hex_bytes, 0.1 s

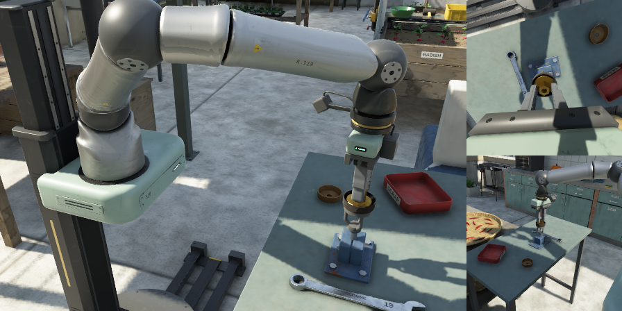R 220 414 624, 0 100 0, 49 0 87, 29. Camera 576, -1 48 88, 100 2 0

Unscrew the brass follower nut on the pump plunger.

8008008008017FF942BD2
